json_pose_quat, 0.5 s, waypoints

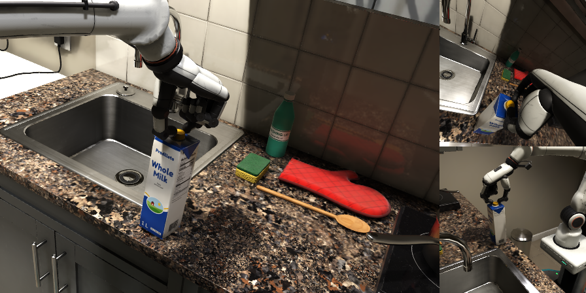R 515 -143 1141, 0 1 -100, 96 -28 0, 8, tips 26 45 154, 25 86 157, 9 64 89, -15 61 79, -31 60 72. Camera -109 -510 1560, 78 35 -51, 48 -86 15
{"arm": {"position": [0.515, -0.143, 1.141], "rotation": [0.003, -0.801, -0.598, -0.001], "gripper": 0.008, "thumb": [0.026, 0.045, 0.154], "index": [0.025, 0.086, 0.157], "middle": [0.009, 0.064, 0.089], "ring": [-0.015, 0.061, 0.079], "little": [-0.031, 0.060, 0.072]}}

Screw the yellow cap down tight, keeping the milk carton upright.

{"arm": {"position": [0.536, -0.150, 1.140], "rotation": [0.002, -0.801, -0.598, -0.003], "gripper": 0.000, "thumb": [0.026, 0.057, 0.150], "index": [0.027, 0.074, 0.151], "ring": [-0.015, 0.062, 0.079], "little": [-0.031, 0.059, 0.072]}}
